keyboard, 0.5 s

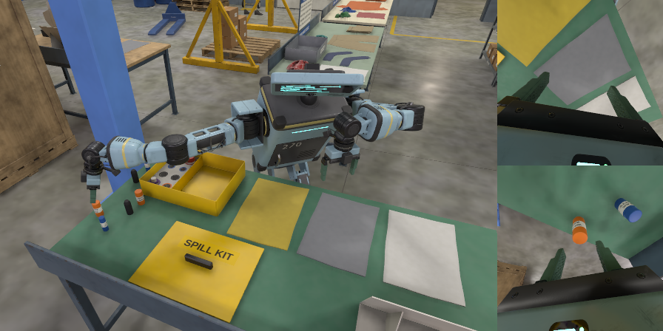R -651 886 1010, -28 96 -9, 35 2 -94, 58. L 325 749 962, 0 100 0, 96 0 29, 110. Base. Camera 996, -1 59 81, 100 1 0

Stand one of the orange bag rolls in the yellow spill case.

R> d2 f27 s2 x5
